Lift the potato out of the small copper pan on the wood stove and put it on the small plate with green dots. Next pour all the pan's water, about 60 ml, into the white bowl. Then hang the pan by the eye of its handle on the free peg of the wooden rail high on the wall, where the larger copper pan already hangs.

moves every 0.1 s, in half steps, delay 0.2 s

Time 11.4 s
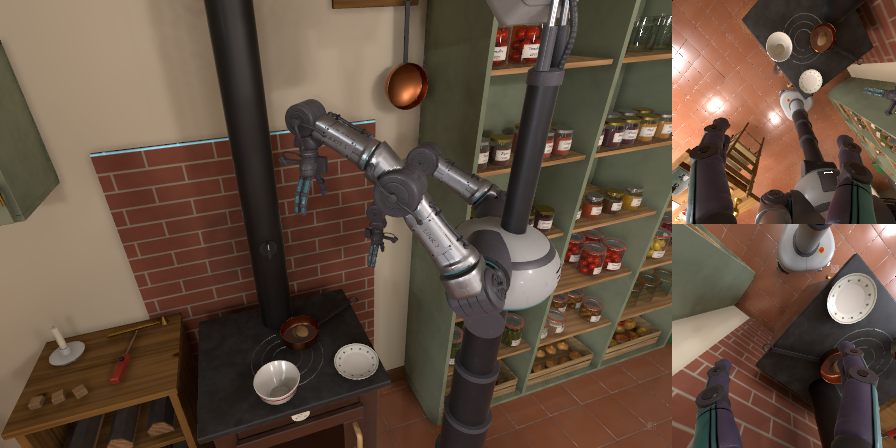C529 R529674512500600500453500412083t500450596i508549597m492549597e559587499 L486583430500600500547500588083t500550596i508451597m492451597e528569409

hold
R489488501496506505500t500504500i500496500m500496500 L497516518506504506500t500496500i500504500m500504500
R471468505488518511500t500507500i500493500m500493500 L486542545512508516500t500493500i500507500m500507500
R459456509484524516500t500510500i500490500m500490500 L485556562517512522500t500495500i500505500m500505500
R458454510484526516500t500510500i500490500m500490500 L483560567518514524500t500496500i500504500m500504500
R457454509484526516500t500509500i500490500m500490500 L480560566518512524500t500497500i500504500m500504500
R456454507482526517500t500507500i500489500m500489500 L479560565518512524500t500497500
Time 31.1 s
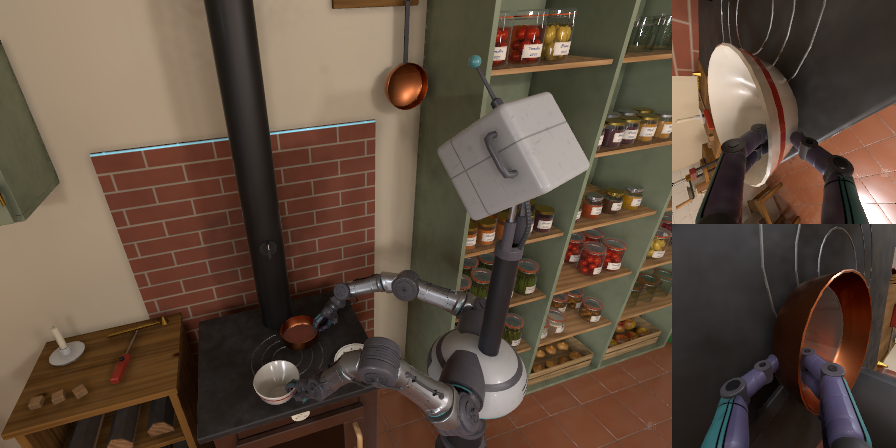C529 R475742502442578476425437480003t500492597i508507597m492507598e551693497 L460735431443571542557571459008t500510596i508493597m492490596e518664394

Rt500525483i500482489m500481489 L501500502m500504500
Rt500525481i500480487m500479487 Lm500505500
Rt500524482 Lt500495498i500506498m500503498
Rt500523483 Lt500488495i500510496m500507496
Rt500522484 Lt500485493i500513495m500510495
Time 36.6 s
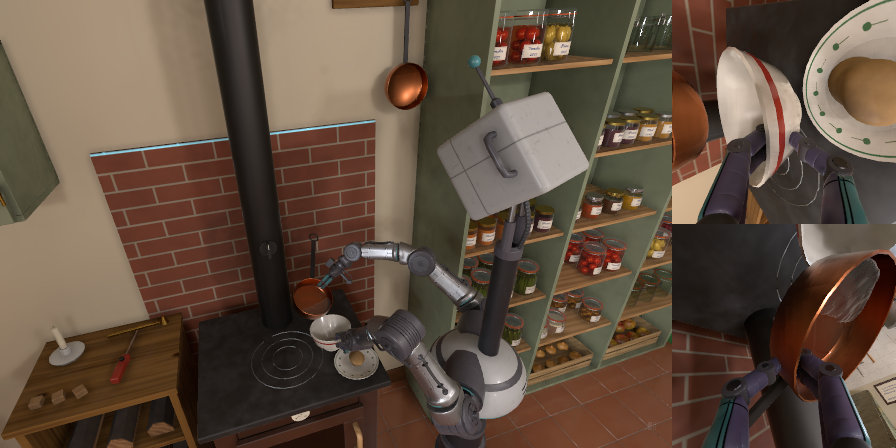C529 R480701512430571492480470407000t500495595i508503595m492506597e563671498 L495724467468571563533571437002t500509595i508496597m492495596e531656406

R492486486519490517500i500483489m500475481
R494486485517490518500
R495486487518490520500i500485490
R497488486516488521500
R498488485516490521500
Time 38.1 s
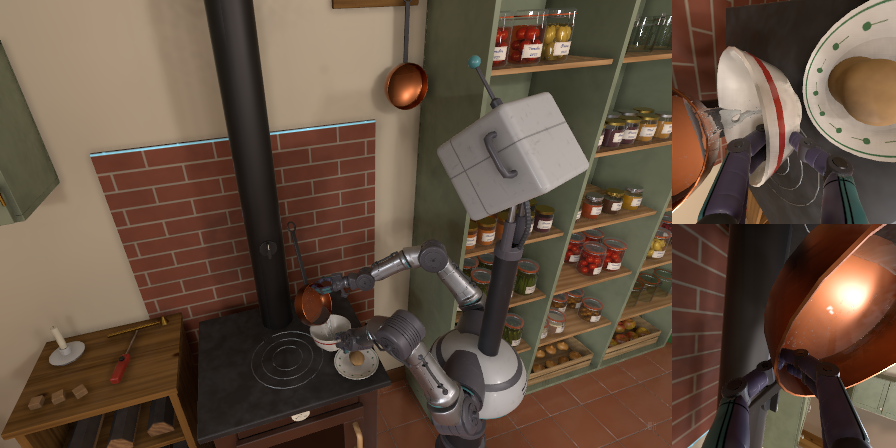C529 R477693500403520515490524403000t500494596i508500594m492507597e569661490 L495724467468571563533570437002t500509595i508496597m492495596e531656406

R506494490514516529500
R507494489514512529500e483512482
R509494488513506531500t500523484i500491495e486514503
R512494489511500531500e487516510
R512492489511496531500e486516508
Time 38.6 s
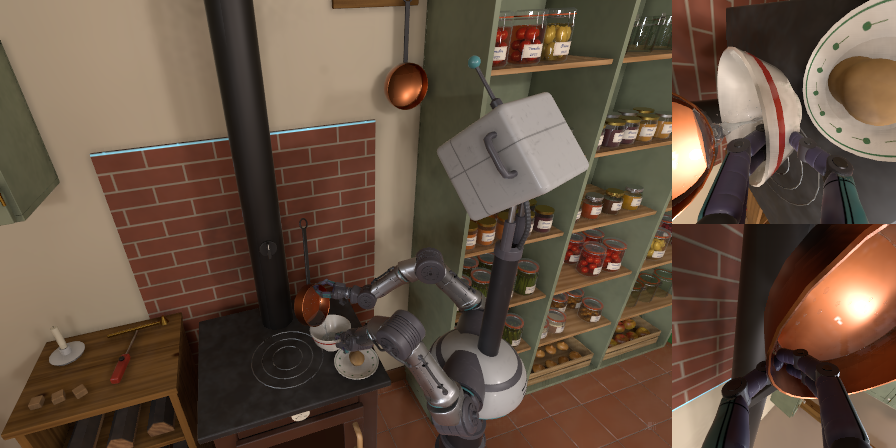C529 R478692498405492530469533411000t500494596i508500594m492506596e564662479 L495724467468571563533571437002t500509595i508496597m492495596e531656406

R515490489511492531500
R516492491511490531500
R516494491510486529500
R517494493510482529500i500492496m500474479
R520494495508480530500
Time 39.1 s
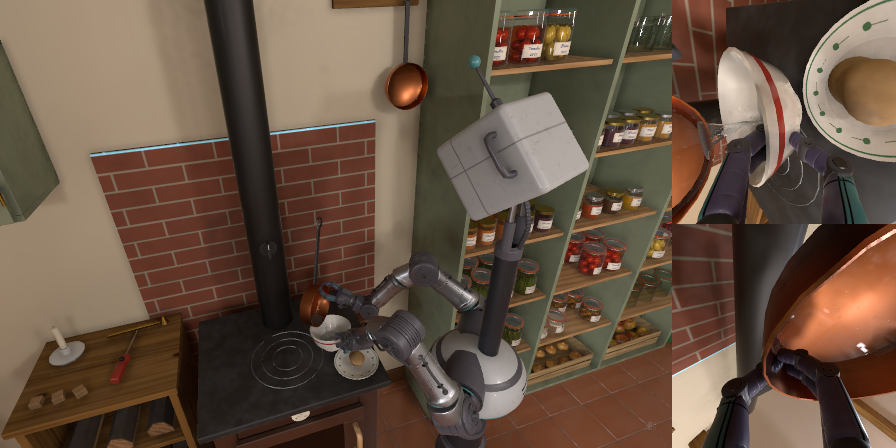C529 R482690495410463521466533412000t500494596i508500594m492506596e560666481 L495724467468571563533571437002t500509595i508496597m492495596e531656406

R519496496507480528500
R512496498503488517500
Lt500484492i500519487
hold
R500498500
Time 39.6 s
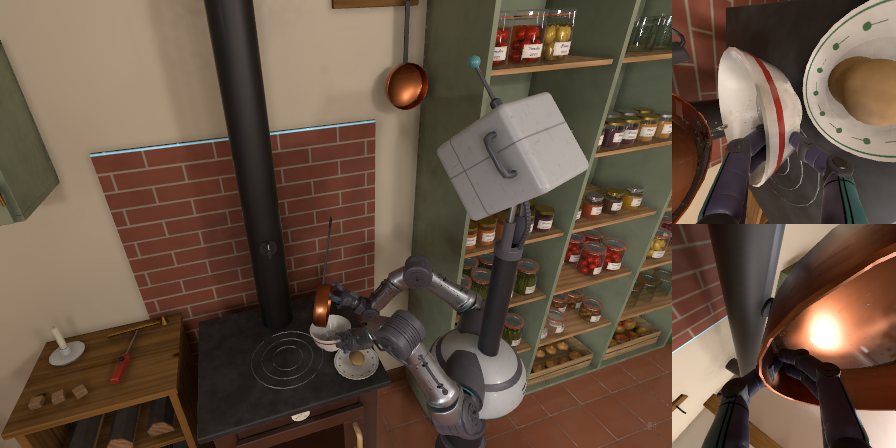C529 R486689494417444506472532409000t500494596i508501594m492505596e557671484 L495724467468571563533570437002t500509595i508496597m492495596e531656406

hold
Rt500524483i500492497m500475481
hold
hold
hold
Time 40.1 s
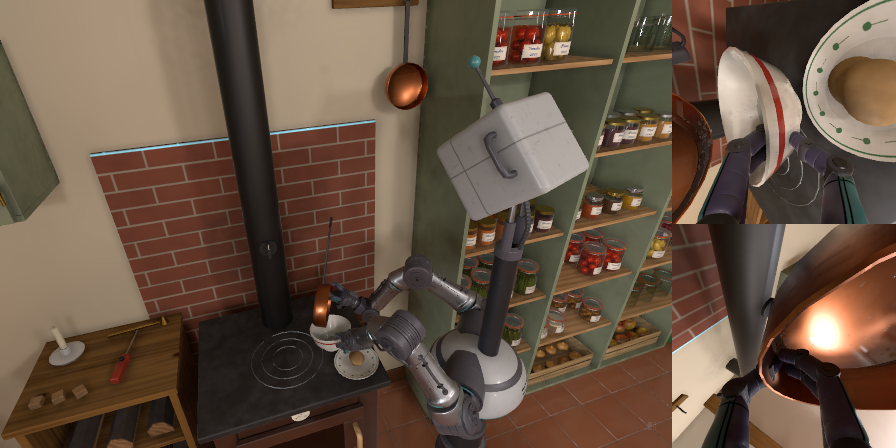C529 R486689494417444506472532410000t500494596i508501595m492505596e557671484 L495724467468571563533570437002t500509595i508496597m492495596e531656406

L502496499
hold
hold
hold
hold
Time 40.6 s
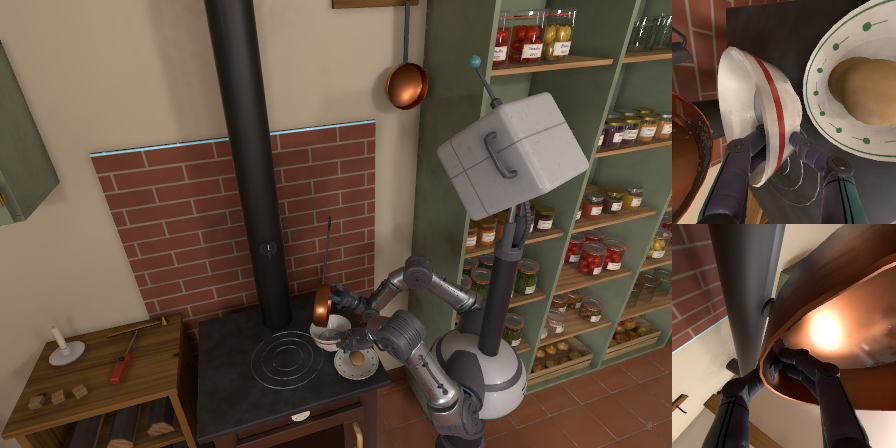C529 R486689494417444506472532410000t500494596i508501595m492505596e557671484 L495724467468571563533570437002t500509595i508496597m492495596e531656406

hold
hold
hold
hold
hold
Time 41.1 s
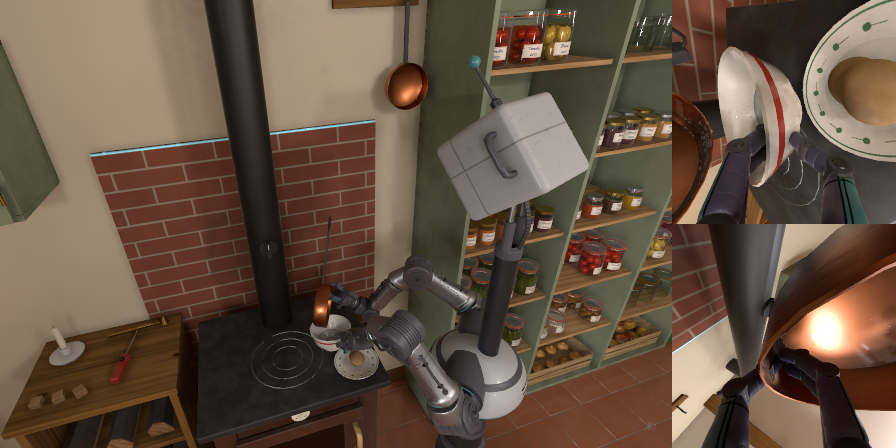C529 R486689494417444506472532410000t500494596i508501595m492505596e557671484 L495724467468571563533570437002t500509595i508496597m492495596e531656406

Rt500525482
hold
hold
hold
hold
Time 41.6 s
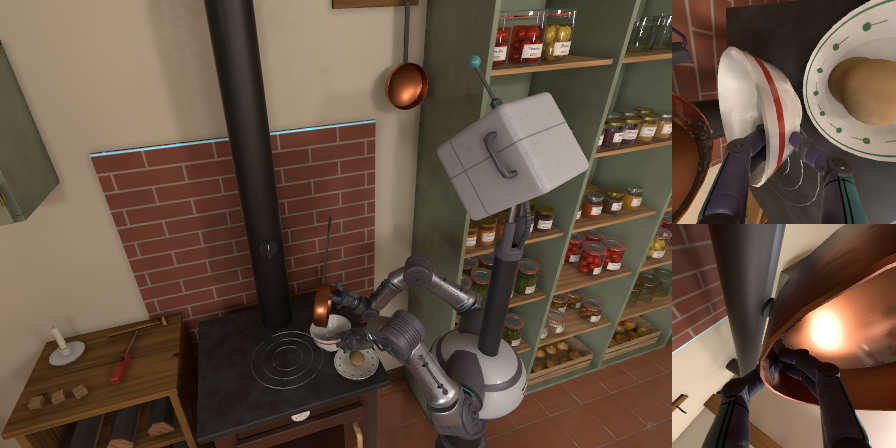C529 R486689494417444506472532410000t500494596i508501595m492505596e557671484 L495724467468571563533570437002t500509595i508496597m492495596e531656406

hold
hold
R517464525501512497500t500525481i500493497 L489492485503494501500
R534434552503526494500 L478488473503488501500
R543430563505532493500 L474490467501484502500
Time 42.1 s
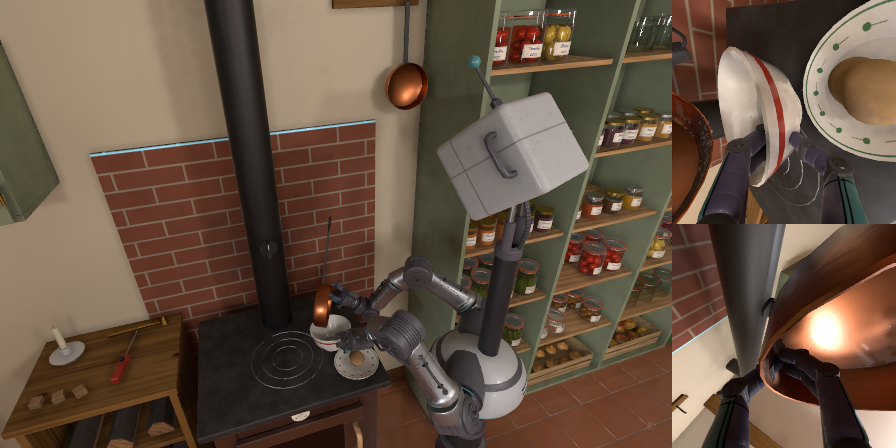C529 R486689494417445507471532410000t500494596i508501595m492506596e557671484 L495724467467571563534571438002t500509595i508496597m492495596e531656406

R544440569506534490500 L470494464500484500500
R545446571506534490500 L468496465500484500500
R544448569507534489500 L470496464501484502500
R544450569507534489500e545472497 L470498464501484502500
R546452568507534489500t500524482i500491496m500475481e540476498 L468500465500486500500
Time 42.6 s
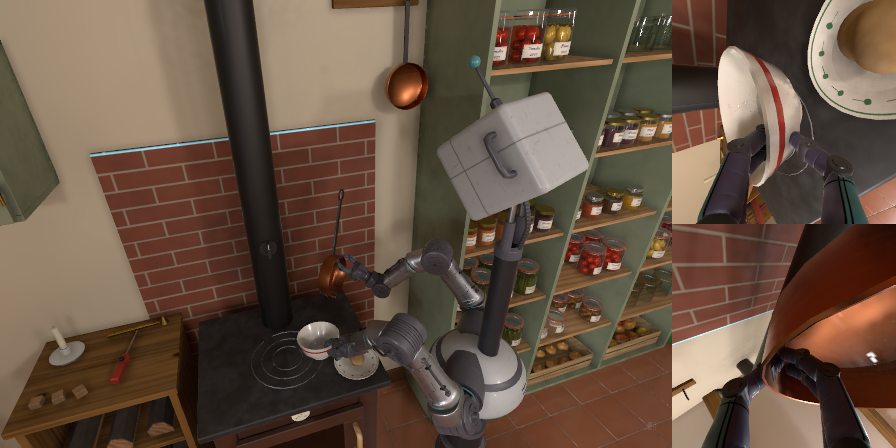C529 R498672513418451529449541425000t500494596i508502596m492506596e570657484 L487722458459571557542571443002t500509595i508496597m492495596e531655402

R545452571507534489500e535480494 L468500465500486500500
R545452571506534487500e531484494 L467500463501486502500
R547454570505534488500e527486494 L467502463501486502500
R547456570506534487500e519490496 L467504463501486502500t500485493i500520486
R545456571506534487500e512494498 L466506464501486502500
